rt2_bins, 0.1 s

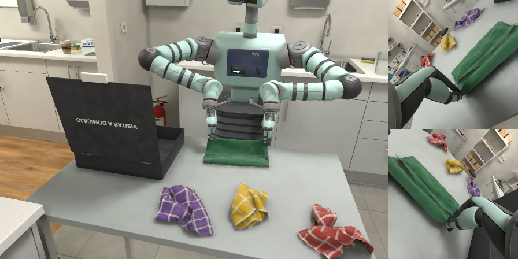R 439 -107 54, -2 0 -100, 99 10 -2, 0, tips 12 34 106, 14 45 106, 5 38 53. L 422 105 54, -1 0 -100, -99 -10 1, 0, tips 13 -31 105, 15 -42 105, 5 -38 53. Base. Camera 1502 36 598, -88 -18 -43, -20 98 1

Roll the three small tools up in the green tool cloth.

0 131 128 129 127 132 128 254 128 128 128 128 128 128 128 128 128 130 128 130 127 132 128 254 128 128 128 128 128 128 128 128 128 128 128 128
